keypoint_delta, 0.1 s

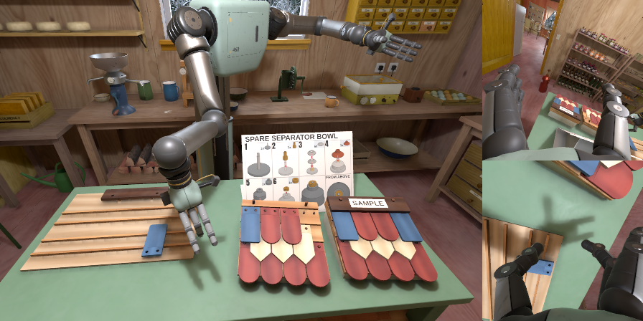R -126 512 477, 16 99 0, 42 -6 -91, 63, tips 0 -42 145, 23 101 130, 0 39 146, -23 102 130. L 550 112 920, 20 7 -98, -93 -30 -21, 126, tips 0 76 145, 23 -74 147, 0 -74 147, -23 -74 147. Base. Camera 654, 0 54 84, 100 0 0

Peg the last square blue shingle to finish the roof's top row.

R477507500460497503508505523t500499500i500501499m500502500r500502499 L500500500i500500500m500500500r500500500 B500500500
